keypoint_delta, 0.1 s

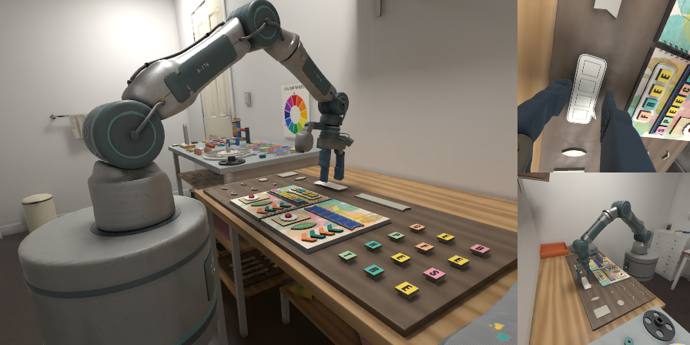R 207 264 968, -15 99 -8, -87 -17 -47, 52. Camera 319, -2 23 97, 100 7 0

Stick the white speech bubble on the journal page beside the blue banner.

R501504508500500501500500501
